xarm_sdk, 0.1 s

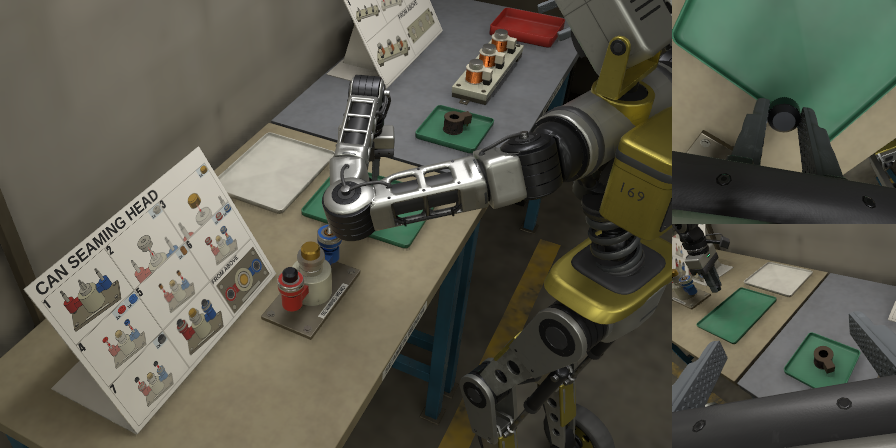R 373 -266 323, 50 80 -34, 86 -50 9, 110. L 409 257 114, 0 0 -100, -66 -76 0, 27. Base. Camera -478 1060 1004, 59 -48 -65, -64 -77 -1
right.set_servo_cartesian([373.3, -265.8, 323.0, 165.0, -69.3, 74.0])
right.set_gripper_position(850)
left.set_servo_cartesian([408.5, 256.7, 114.5, 179.9, -0.2, -40.9])
left.set_gripper_position(209)
base.move(0.0, 0.0, 0.0)

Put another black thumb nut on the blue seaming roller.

right.set_servo_cartesian([373.5, -265.8, 322.9, 165.0, -69.2, 74.0])
left.set_servo_cartesian([389.1, 297.8, 128.6, 179.9, 0.3, -31.9])
left.set_gripper_position(0)
base.move(-0.2, 0.0, 0.0)
